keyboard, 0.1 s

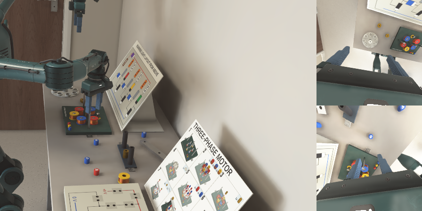R -160 757 1602, -1 100 0, -57 -1 -82, 48. L -312 564 2076, 0 100 0, 27 0 -96, 110. Base. Camera 896, 5 41 91, 99 -13 0

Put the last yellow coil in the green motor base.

R> d11 f5 s20 e2
